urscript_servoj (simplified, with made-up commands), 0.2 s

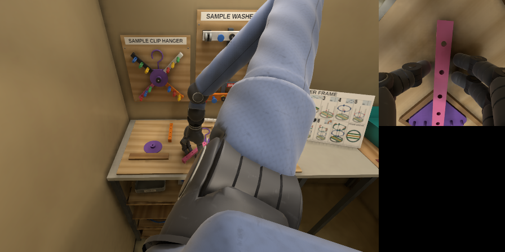R joints 19 119 -67 128 -35 -4 130, 300 -718 858, 6 -1 -100, 90 -42 6, 31, tips 0 -28 177, 15 26 178, -15 26 178. Torso joints 721. Base. Head -70 37. Camera 95 -105 1550, 27 -74 -62, -94 -34 0
servoj([0.3344, 2.0770, -1.1701, 2.2271, -0.6124, -0.0660, 2.2678])
rq_move(204)
set_thumb([0.000, -0.028, 0.177])
set_index([0.015, 0.026, 0.178])
set_middle([-0.015, 0.026, 0.178])
set_torso([0.721])
set_base([0.000, 0.000, 0.0000])
set_head([-1.2195, 0.6501])

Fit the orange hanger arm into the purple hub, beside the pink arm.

servoj([0.3363, 2.0833, -1.1654, 2.2320, -0.6167, -0.0621, 2.2713])
set_thumb([0.000, -0.027, 0.177])
set_index([0.015, 0.025, 0.178])
set_base([0.000, 0.000, 0.0004])
set_head([-1.2183, 0.6503])
